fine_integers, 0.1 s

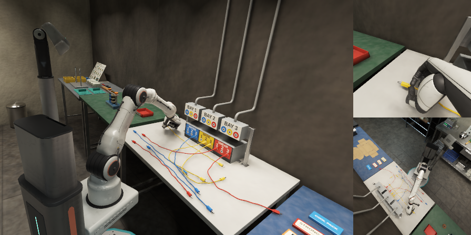R 811 159 30, 8 46 -89, 98 -20 -1, 0, tips 25 54 154, 27 76 157, 9 62 100, -14 58 88, -30 56 80. Base. Camera -457 -654 686, 81 47 -35, 52 -85 9
81145,15927,3030,-21605,-17491,-5212,0,2528,5388,15420,2670,7587,15657,911,6164,9953,-1382,5796,8825,-3012,5628,7996,0,0,0

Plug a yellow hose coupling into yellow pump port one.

81335,16560,4219,-21589,-17506,-5180,0,2524,5697,15262,2723,7250,15491,911,6264,9553,-1386,5864,8545,-2995,5694,7781,17,-16,1
